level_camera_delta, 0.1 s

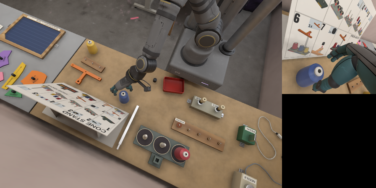R -56 650 259, 0 100 -1, -97 0 -25, 66, tips 12 -1 105, 18 78 106, 3 79 106. Base. Camera 761, 5 93 36, 100 -5 0

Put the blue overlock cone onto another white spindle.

R501522499501500499501t500500500i500501500m500500500 B500500500
